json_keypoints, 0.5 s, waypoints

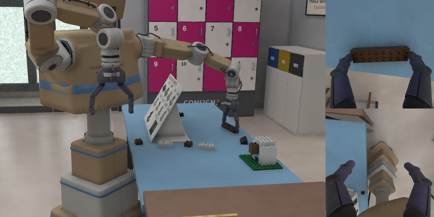R 310 -240 295, 0 0 -100, -69 -73 0, 110, tips 0 -63 146, 0 63 146. L 298 679 27, 0 0 -100, -84 54 0, 121, tips 0 69 147, 0 -68 148. Base. Camera 1199 -1185 629, -57 79 -24, 81 59 1
{"right": {"points": [309.5, -240.0, 415.5, 354.1, -192.9, 295.5, 265.0, -287.2, 295.5], "thumb": [0.0, -63.4, 145.6], "index": [0.0, 63.0, 146.2]}, "left": {"points": [298.3, 678.5, 146.8, 238.9, 716.9, 27.0, 357.1, 640.4, 26.6], "thumb": [0.0, 69.5, 146.9], "index": [0.0, -67.8, 147.7]}, "base": [0.0, 0.0, 0.000]}

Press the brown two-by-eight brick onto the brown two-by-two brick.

{"right": {"points": [308.9, -239.8, 415.6, 353.6, -192.7, 295.7, 265.1, -287.3, 295.5], "thumb": [0.0, -63.3, 145.6], "index": [0.0, 62.7, 146.2]}, "left": {"points": [319.6, 632.3, 206.8, 266.3, 666.6, 86.9, 372.3, 598.1, 86.7], "thumb": [0.0, 27.7, 148.7], "index": [0.0, -7.1, 145.2]}, "base": [-0.3, 0.2, 0.001]}
